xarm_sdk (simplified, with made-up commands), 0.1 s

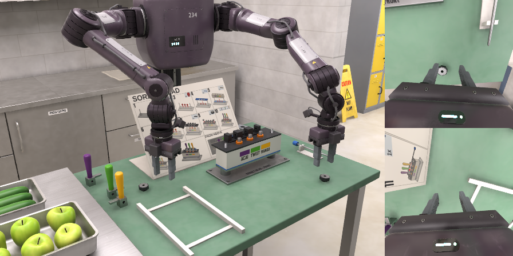R 469 -233 56, 0 0 -100, 87 49 0, 50. L 637 274 57, 0 0 -100, 0 100 0, 50. Base. Camera 1452 -587 604, -85 39 -36, 43 90 -2
right.set_servo_cartesian([469.1, -233.0, 56.2, -179.9, -0.1, 119.7])
right.set_gripper_position(389)
left.set_servo_cartesian([636.5, 273.8, 57.0, 179.9, -0.2, 179.8])
left.set_gripper_position(385)
base.move(0.0, 0.0, 0.0)

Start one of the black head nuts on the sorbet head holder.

right.set_servo_cartesian([468.4, -234.5, 56.4, -180.1, -0.2, 119.7])
left.set_servo_cartesian([635.9, 272.7, 58.2, 179.7, -0.1, 179.8])
base.move(1.1, -17.0, -4.2)
